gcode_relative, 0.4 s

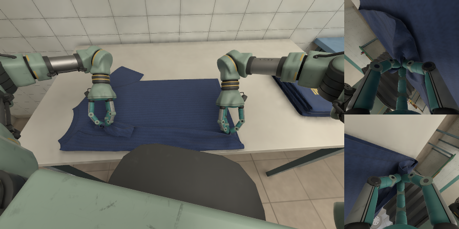R 385 -143 35, -69 -18 -70, -67 -18 71, 2, tips 0 -10 143, 7 3 143, -8 2 143. L 318 321 40, -72 -19 -67, 64 17 -75, 2, tips 0 9 143, 8 -4 143, -8 -2 143. Base. Head 11 54. Camera 98 16 490, 57 11 -82, 20 -98 0

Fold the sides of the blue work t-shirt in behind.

T1 G91 G1 X0.0 Y0.0 Z0.0 A0.0 B0.0 C0.0 S8.4
T2 G91 G1 X-25.7 Y-6.4 Z51.4 A0.8 B-4.2 C0.0 S9.0
